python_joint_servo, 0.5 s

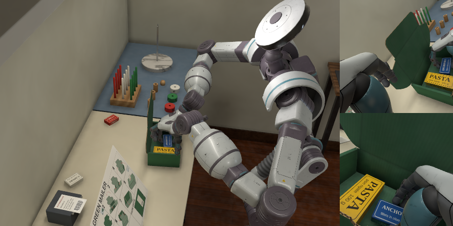R joints 74 54 -83 132 16 -69 93, 559 -81 828, 7 25 -97, 100 -3 7, 47, tips 22 22 154, 30 89 155, 6 90 155. L joints 71 68 -43 131 76 -62 11, 575 196 1043, 5 -8 -100, -70 71 -9, 96, tips 21 0 153, 30 -116 154, 6 -117 154. Torso joints 467. Base. Camera 654 1572 2243, -5 -80 -60, -100 4 3
right.servo_j([1.299, 0.939, -1.444, 2.307, 0.271, -1.209, 1.618])
right.gripper.move(0.047)
right.move_thumb(0.022, 0.022, 0.154)
right.move_index(0.030, 0.089, 0.155)
right.move_middle(0.006, 0.090, 0.155)
left.servo_j([1.242, 1.193, -0.754, 2.294, 1.319, -1.082, 0.199])
left.gripper.move(0.096)
left.move_thumb(0.021, 0.000, 0.153)
left.move_index(0.030, -0.116, 0.154)
left.move_middle(0.006, -0.117, 0.154)
torso.move(0.467)
base.move(0.000, 0.000, 0.000)

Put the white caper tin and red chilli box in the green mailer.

right.servo_j([1.425, 1.017, -1.388, 2.410, 0.469, -1.215, 1.523])
right.gripper.move(0.058)
right.move_thumb(0.022, 0.019, 0.153)
right.move_index(0.030, 0.097, 0.154)
right.move_middle(0.006, 0.097, 0.155)
left.servo_j([1.368, 1.050, -0.774, 2.273, 1.050, -1.339, 0.604])
left.gripper.move(0.097)
left.move_thumb(0.021, 0.001, 0.153)
